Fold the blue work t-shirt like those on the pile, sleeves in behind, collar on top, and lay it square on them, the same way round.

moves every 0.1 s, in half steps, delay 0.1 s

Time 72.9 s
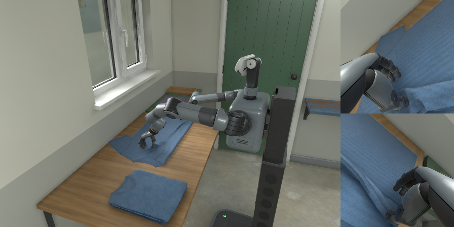C524 R525714704503600498406504534045t517516623i526577625m506578625r485578621e626650661 L458714599503600499594497465046t517485624i526422625m506422625r485422621e503614522

R497502500504500510500 L497502500504500510500
R496500501504500510500 L496500501504500510500
R490500504504500510500 L488498505504500510500
R484502506504500510500 L481500506502500509500
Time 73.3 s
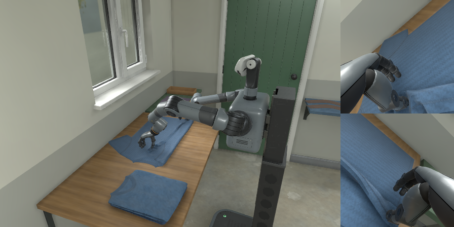C524 R524714705496600502406496534045t517516623i526577625m506578625r485578621e629650661 L457714599495600502594505465046t517485624i526422625m506422625r485422621e505612524

R473502509502500509500 L473500509501500507500
R464500511501500507500 L467502511501500507500
R463500513502500509500 L464500514504500507500
R464498514504500507500 L461498514504500507500
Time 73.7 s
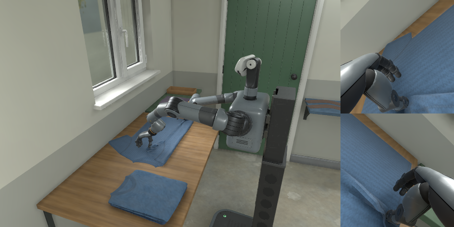C524 R517715707489599503407489534045t517516623i526577625m506578625r485578621e625653660 L450714602489599504593511465046t517485624i526422625m506422625r485422621e505615526

R467500511504500507500 L463498513501500507500
R467498511504500507500 L466498513503500506500
R467498511503500506500 L466500513503500506500
R470498512503500506500 L466500513503500506500
